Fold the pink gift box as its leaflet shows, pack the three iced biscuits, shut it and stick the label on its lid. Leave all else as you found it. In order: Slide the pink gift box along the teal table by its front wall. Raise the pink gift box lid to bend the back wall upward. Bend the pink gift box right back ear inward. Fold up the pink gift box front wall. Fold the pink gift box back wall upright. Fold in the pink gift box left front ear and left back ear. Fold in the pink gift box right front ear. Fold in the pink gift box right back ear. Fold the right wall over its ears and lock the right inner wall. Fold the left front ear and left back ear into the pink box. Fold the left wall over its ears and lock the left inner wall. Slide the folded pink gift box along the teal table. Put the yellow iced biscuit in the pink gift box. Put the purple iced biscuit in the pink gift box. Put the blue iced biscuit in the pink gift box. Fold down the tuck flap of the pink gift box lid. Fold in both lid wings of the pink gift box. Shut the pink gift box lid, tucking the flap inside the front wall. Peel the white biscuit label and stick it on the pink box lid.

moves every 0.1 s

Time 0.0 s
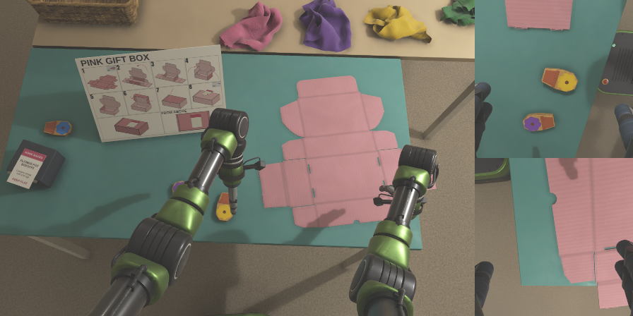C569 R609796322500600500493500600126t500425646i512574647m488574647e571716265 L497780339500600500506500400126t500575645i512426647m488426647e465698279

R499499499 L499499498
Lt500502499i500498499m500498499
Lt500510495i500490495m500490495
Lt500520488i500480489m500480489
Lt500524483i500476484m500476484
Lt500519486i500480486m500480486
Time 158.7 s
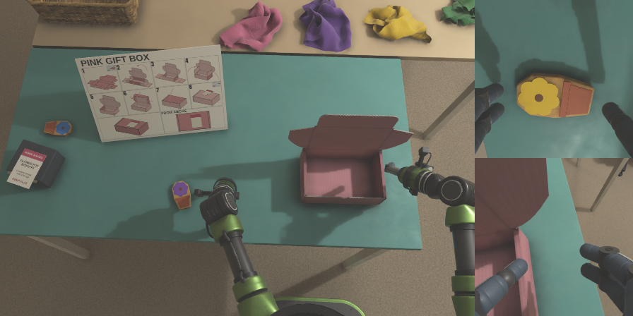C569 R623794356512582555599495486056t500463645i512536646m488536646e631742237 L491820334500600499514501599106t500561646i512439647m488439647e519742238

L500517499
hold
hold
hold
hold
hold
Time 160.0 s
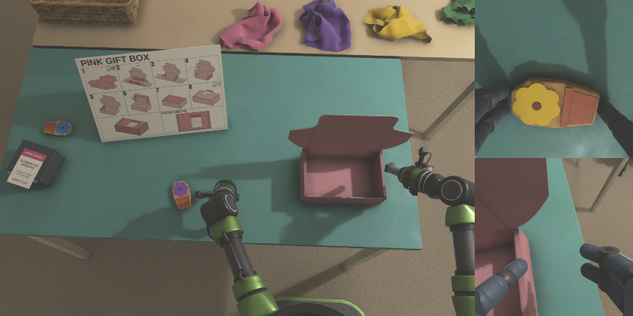C569 R623794356512582555599495486056t500463645i512536646m488536646e631742237 L491823334499600499514501599092t500555646i512446647m488446647e519742239

Lt500496500i500504500m500504500
Lt500496500i500505500m500504500
Lt500496500i500505500m500504500
Lt500499500i500501500m500500499
Lt500496500i500502500m500502500
Lt500492500i500505500m500505500
L500493499i500506500m500506500
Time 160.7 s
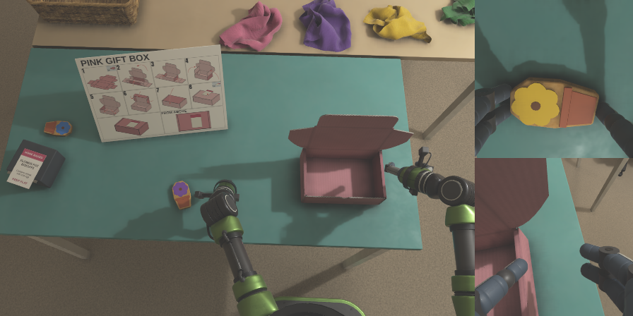C569 R623794356512582555599495486056t500463645i512536646m488536646e631742237 L491823334499600499514501599087t500551645i512448647m488448646e519742239

L500482499t500491500i500508500m500508500
L500467500
L500453500
L498453500501509507500
L495467500502524519500
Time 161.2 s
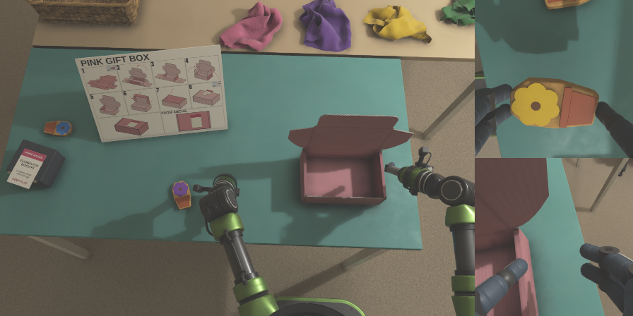C569 R623794356512582555599495486056t500463645i512536646m488536646e631742237 L491807334495600500519500598086t500551645i512449646m488449646e520742236

L492480502502537530500
L492485506503545536500
L495483511503547538500
L499480515504548538500
L505476518504548537500
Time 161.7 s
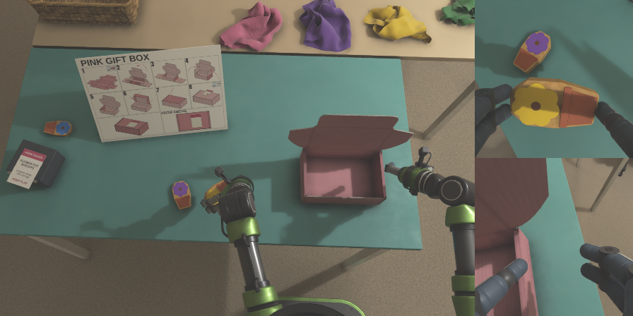C569 R623794356512582555599495486056t500463645i512536646m488536646e631742237 L487800338452584523571522567086t500551645i512449646m488449646e522742230

L511473520504548537500
L517471522504548537500
L524471523504549537500
L531471524504549536500
L538472523504549536500
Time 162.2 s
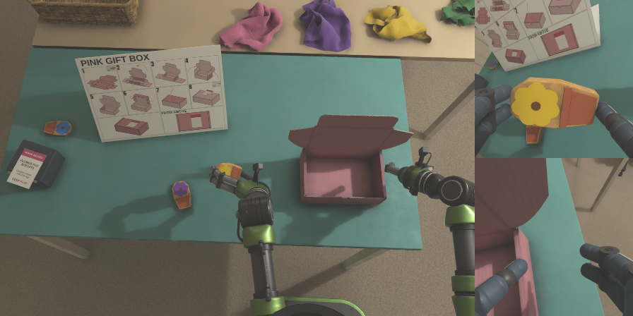C569 R623794356512582555599495486056t500463645i512536646m488536646e631742237 L496787350446552567576563512086t500551645i512449646m488449646e521741225

L544473521504549536500
L550476519504549537500
L555479516504549537500
L559483512504549536500
L562488509504549536500
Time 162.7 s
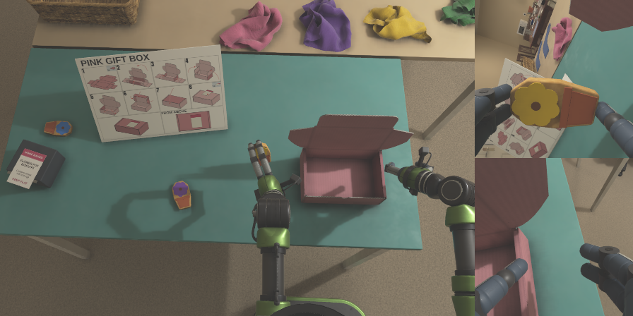C569 R623794356512582555599495486056t500463645i512536646m488536646e631742237 L520777358486528595526594477086t500551645i512449646m488449646e520741223

L565493506504550536500
L554497503503541530500
L533499500502525518500
L514499499
hold
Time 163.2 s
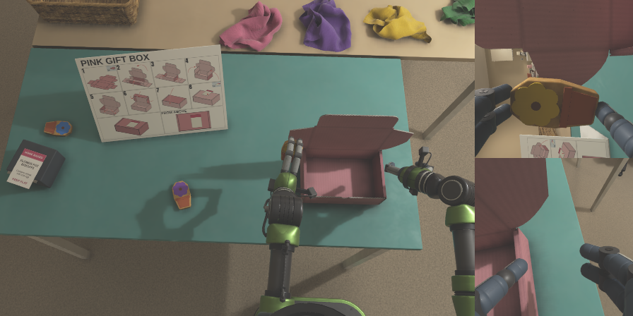C569 R623794357512582555599495486056t500463645i512536646m488536646e631742237 L537776359520526595485596477086t500551645i512449646m488449646e519741225

L500499499500501500500
hold
hold
hold
L521502499501516512500
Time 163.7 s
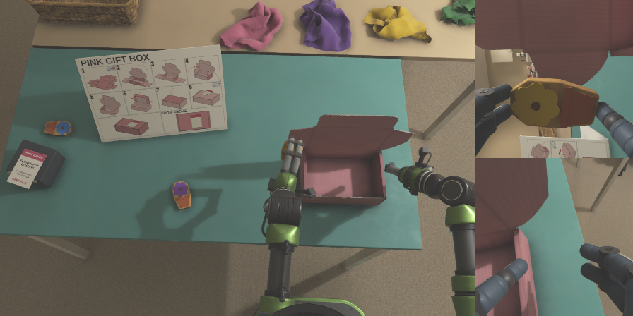C569 R623794356512582555599495486056t500463645i512536646m488536646e631742237 L537776359521526594484596477086t500551645i512449646m488449646e519741225

L542506498503532524500
L558511496504545533500
L560515493503548536500
L556517491503549537500
L551520489503549537500
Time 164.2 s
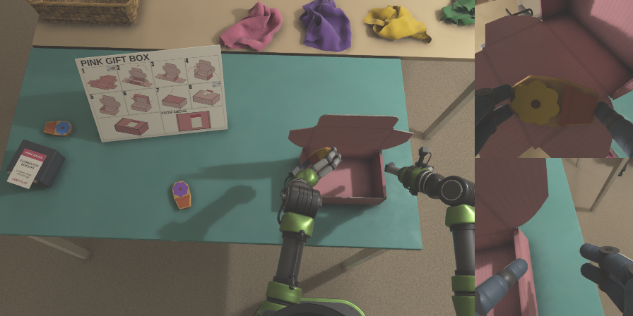C569 R623794356512582555599495486056t500463645i512536646m488536646e631742237 L562782357559543568435575509085t500551645i512449646m488449646e519742232

L545521488503549536500
L540522487503549536500
L534521488503549537500
L528520489504549537500
L523518491504548537500
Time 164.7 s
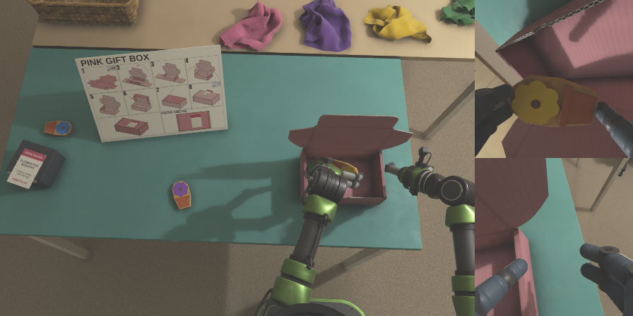C569 R623794356512582555599495486056t500463645i512536646m488536646e631742237 L577792352561576524431534564085t500551645i512449646m488449646e523741245

L518515493504548537500
L513511496504548538500
L509506500504548538500
L507501504504547539500
L505496507504545537500
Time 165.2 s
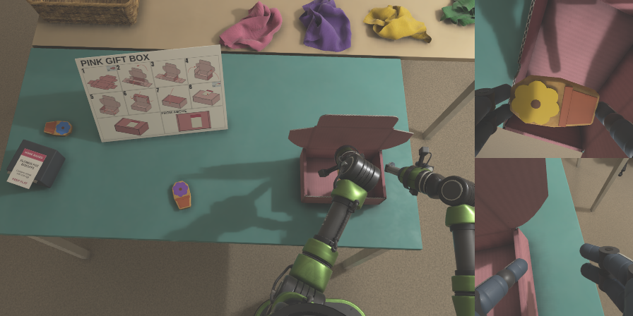C569 R623794356512582555599495486056t500463645i512536646m488536646e631742236 L582797351517599500482503598085t500551645i512449646m488449646e532739257

L503495506503531526500
hold
L499498500501505504500
hold
hold
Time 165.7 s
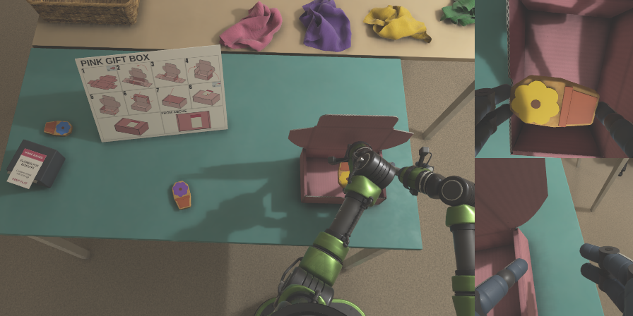C569 R623794356512582555599495486056t500463645i512536646m488536646e631742236 L582796352499600500503500600085t500551645i512449646m488449646e536737261

L499514504
L499529509
L499543511
L499547509
L500545505
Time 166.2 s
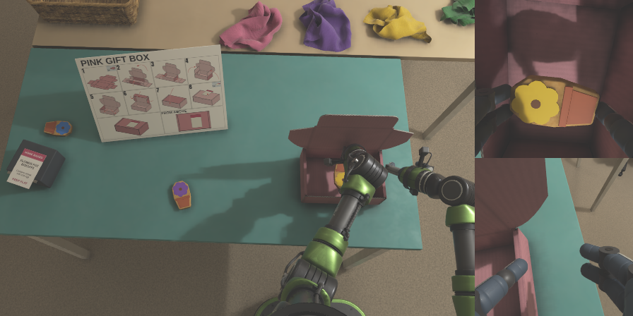C569 R623794357512582555599495486056t500463645i512536646m488536646e631742236 L582810356499600500503500600085t500551645i512449646m488449646e538736265

L499540501
L500531499
L499523499
L500512499
hold
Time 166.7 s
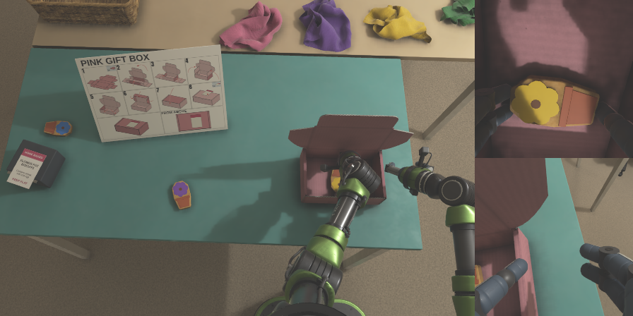C569 R623794356512582555599495486056t500463645i512536646m488536646e631742236 L582822356499600500502500600085t500551645i512449646m488449646e540733270

hold
hold
Rt500491500i500509500m500508500 L499500499t500496500i500504500m500503500
Rt500483500i500517500m500517500 Lt500499500i500500501m500499500
Rt500476500i500524500m500524500 L499500499500500500500t500501500i500498500m500498500
Lt500503500i500497500m500497500
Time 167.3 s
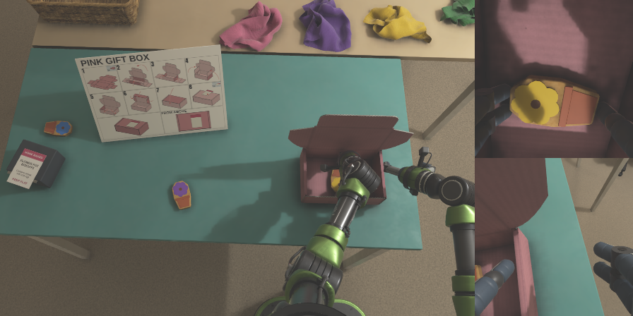C569 R623794356512582555599495486093t500444646i512554647m488554647e631742236 L582822356499600500503500600088t500552645i512448646m488448646e540733270

Lt500504500i500496500m500496500
Lt500508500i500492500m500493500
Li500491500
Lt500504500i500492500
Li500494499
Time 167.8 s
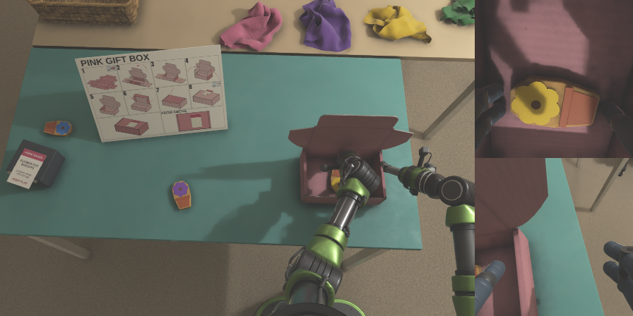C569 R623794356512582555599495486105t500438645i512560647m488561646e631742236 L582822356499600500503500600103t500560645i512439647m488441646e540733270

hold
L500494499i500498499
L500483499i500499500m500501501
L500469499i500501500
L499455498i500503500
